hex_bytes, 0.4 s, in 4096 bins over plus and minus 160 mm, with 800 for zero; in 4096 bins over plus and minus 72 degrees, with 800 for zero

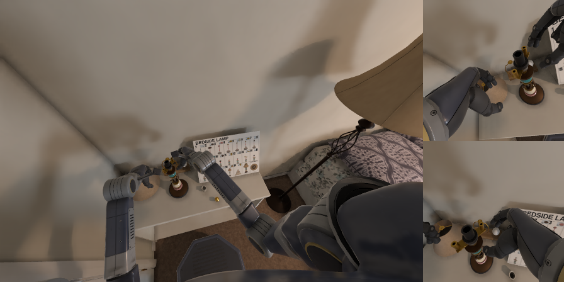R -164 614 374, -56 83 -5, -8 0 100, 58, tips 15 10 125, 24 83 125, 7 83 126, -10 41 66, -21 40 59. L -285 618 277, 10 99 4, 42 0 -91, 45, tips 15 -17 124, 23 -76 125, 6 -77 125, -10 -40 66, -21 -39 60. Base. Camera 902, 0 77 64, 100 0 0

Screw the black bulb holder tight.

6876F79847E79BC8156648008008008008008008008008008008008008077FA80E9DC8106ED8257BF64D882800800800800800800800800800800800800800800800800800800
